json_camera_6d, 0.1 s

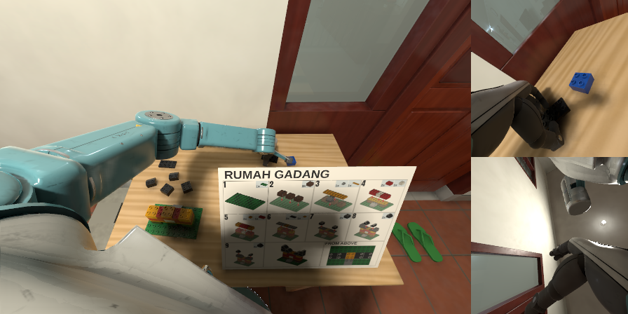R 355 42 165, 24 -94 26, -68 -35 -64, 96, tips 15 -12 123, 21 106 124, 4 106 125. L 130 4 745, 0 62 78, -33 74 -59, 19, tips 17 -23 106, 17 -70 107, 6 -43 74. Base. Head 29 52. Camera 585, 0 -62 -78
{"right": {"position": [0.355, 0.042, 0.165], "rotation": [-0.689, 0.021, 0.725, -0.683, -0.354, -0.639], "gripper": 0.096, "thumb": [0.015, -0.012, 0.123], "index": [0.021, 0.106, 0.124], "middle": [0.004, 0.106, 0.125]}, "left": {"position": [0.130, 0.004, 0.745], "rotation": [0.945, 0.254, -0.205, -0.327, 0.739, -0.589], "gripper": 0.019, "thumb": [0.017, -0.023, 0.106], "index": [0.017, -0.070, 0.107], "middle": [0.006, -0.043, 0.074]}, "base": [0.000, 0.000, 0.000], "head": [0.500, 0.899]}

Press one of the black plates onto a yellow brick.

{"right": {"position": [0.355, 0.042, 0.165], "rotation": [-0.689, 0.021, 0.725, -0.683, -0.354, -0.639], "gripper": 0.096, "thumb": [0.015, -0.012, 0.123], "index": [0.021, 0.106, 0.124], "middle": [0.004, 0.106, 0.125]}, "left": {"position": [0.130, 0.004, 0.745], "rotation": [0.945, 0.254, -0.205, -0.327, 0.739, -0.589], "gripper": 0.018, "thumb": [0.017, -0.022, 0.105], "index": [0.018, -0.065, 0.106], "middle": [0.006, -0.043, 0.072]}, "base": [0.000, 0.000, 0.000], "head": [0.500, 0.899]}
